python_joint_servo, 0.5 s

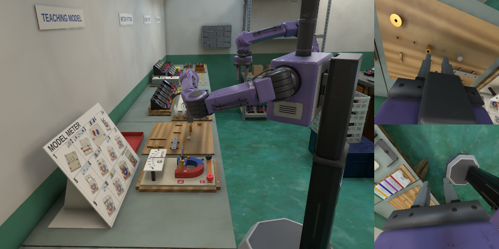R joints 157 51 34 119 -28 -93 -30, 420 -245 244, 0 0 -100, -97 -22 0, 35. L joints 71 29 108 87 -66 -120 -46, 541 111 82, 0 0 -100, -63 78 1, 30. Torso joints 728. Base. Camera -219 1217 558, 54 -77 -35, -82 -57 -2
right.servo_j([2.748, 0.891, 0.596, 2.082, -0.492, -1.620, -0.532])
right.gripper.move(0.035)
left.servo_j([1.238, 0.513, 1.882, 1.524, -1.149, -2.102, -0.797])
left.gripper.move(0.030)
torso.move(0.728)
base.move(0.000, 0.000, 0.000)

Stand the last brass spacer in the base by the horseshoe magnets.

right.servo_j([2.748, 0.892, 0.596, 2.082, -0.492, -1.620, -0.533])
left.servo_j([1.229, 0.426, 1.873, 1.421, -1.211, -2.057, -0.831])
